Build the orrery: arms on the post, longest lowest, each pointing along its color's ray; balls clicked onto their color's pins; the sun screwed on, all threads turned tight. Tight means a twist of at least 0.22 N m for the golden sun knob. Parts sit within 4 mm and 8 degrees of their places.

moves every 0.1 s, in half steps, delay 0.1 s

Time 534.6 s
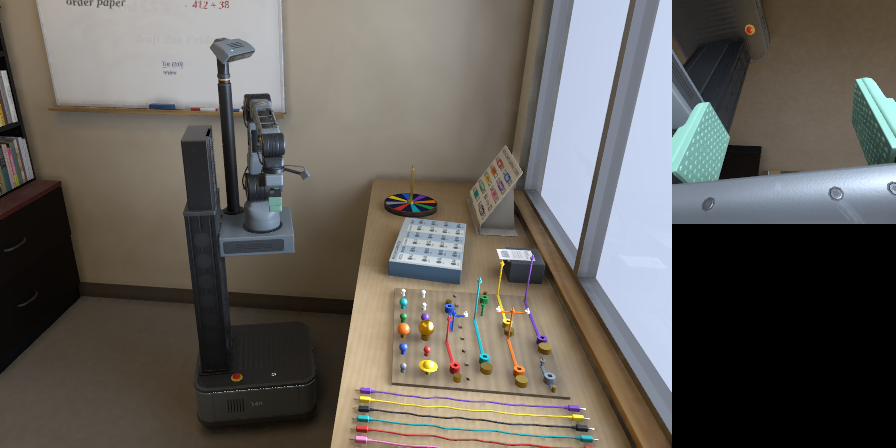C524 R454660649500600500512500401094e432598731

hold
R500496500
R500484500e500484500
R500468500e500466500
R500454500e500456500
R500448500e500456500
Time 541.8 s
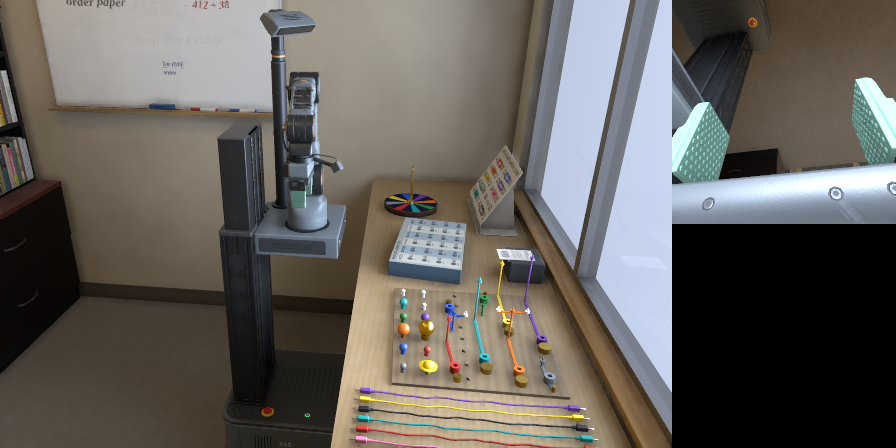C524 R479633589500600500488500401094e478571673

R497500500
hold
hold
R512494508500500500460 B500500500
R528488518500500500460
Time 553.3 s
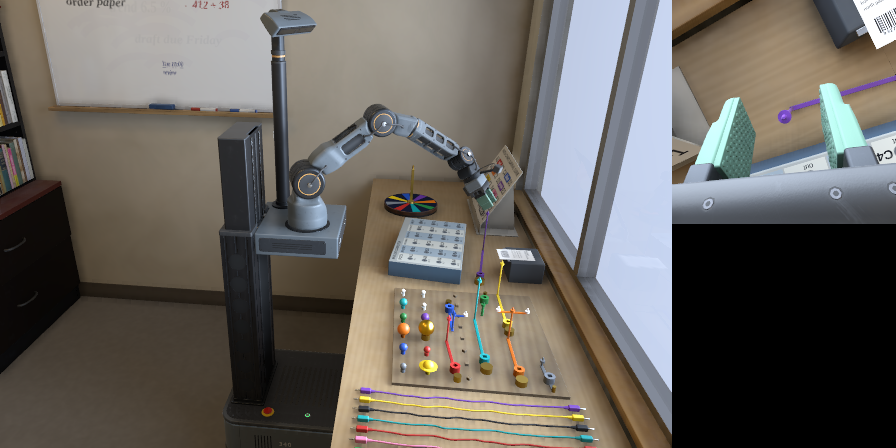C524 R641675694555579472458497409051e538599693

R472444482491474518500
R464478476493474516500
R449504465493470519500
R434516453492462522500
R424524441492452525500
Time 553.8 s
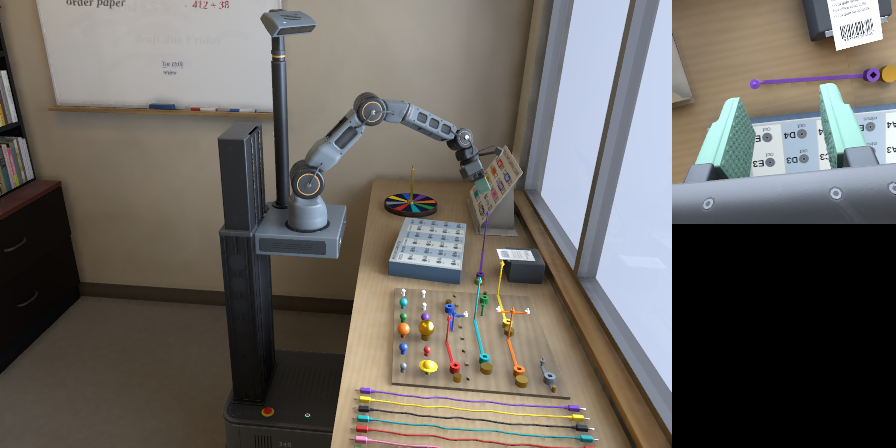C524 R632662688547586480483486402051e529589688

R422530430492446528500
R433532415492442528500
R452532407495440525500
R477534399498440523500
R497532395500440521500
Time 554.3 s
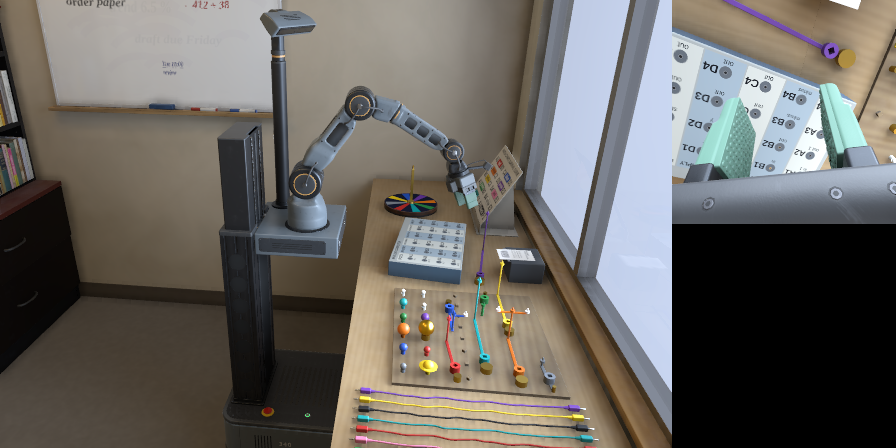C524 R614669668533594494535482408051e522584678

R516530398500440518500
R528526406502440514500
R531522422502450512500
R527524436503458510500
R519540455504462507500
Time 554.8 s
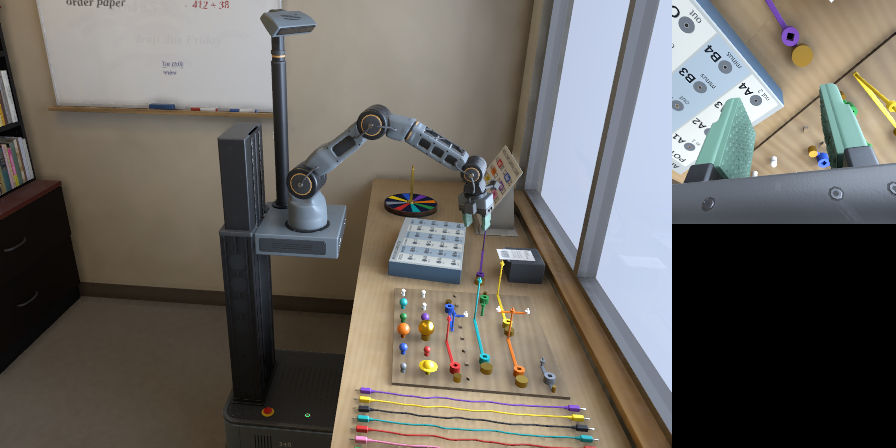C524 R618677642517598509578492438051e534597663

R514564464505462506500
R511594475507464505500
R507616484505468503500
R505616490504480502500
R503604495
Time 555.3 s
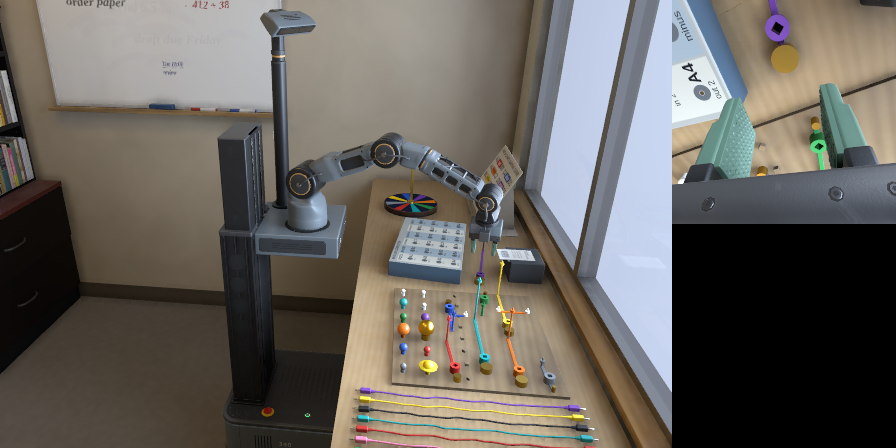C524 R622697634507598518595500468051e545618655

R502578499
R500552500
R500522500
R500506500
hold
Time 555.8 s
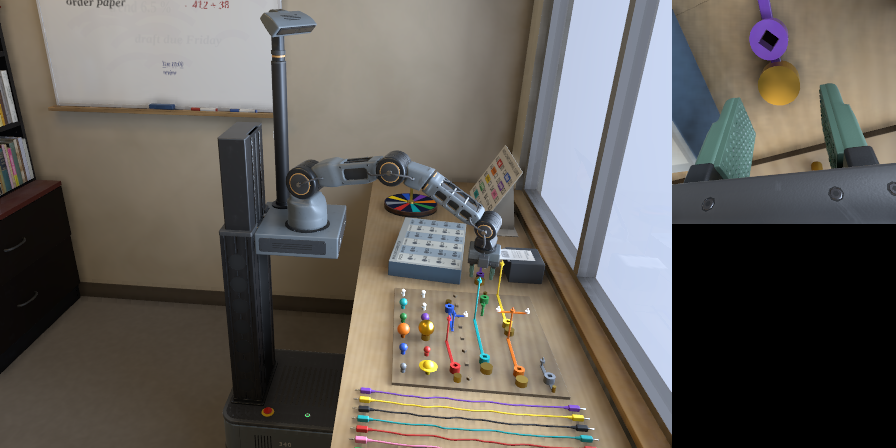C524 R622715633506598519596500471051e548630653

hold
R497516503
R495532504
R497536503
R498530501
